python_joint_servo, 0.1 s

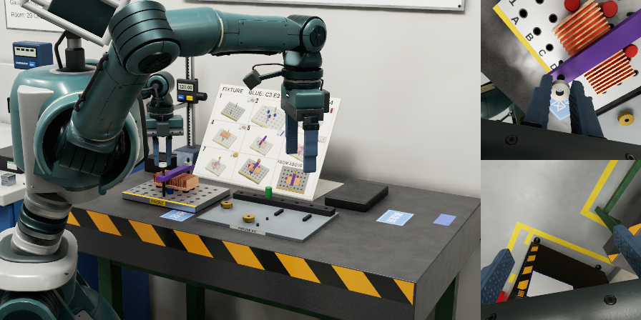R joints -20 135 31 102 -49 85 -150, 411 -304 322, 0 0 -100, 0 100 0, 110. L joints 116 116 -111 138 -96 100 114, 226 417 122, 0 0 -100, 100 1 0, 20. Torso joints 363. Base. Camera 88 -1490 659, 17 95 -27, 98 -18 0
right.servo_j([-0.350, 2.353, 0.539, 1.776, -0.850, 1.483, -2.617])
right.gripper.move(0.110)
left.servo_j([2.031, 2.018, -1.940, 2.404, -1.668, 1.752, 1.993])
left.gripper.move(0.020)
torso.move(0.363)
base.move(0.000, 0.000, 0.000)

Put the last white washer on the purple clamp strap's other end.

left.servo_j([2.027, 2.017, -1.949, 2.392, -1.669, 1.739, 1.984])
left.gripper.move(0.000)
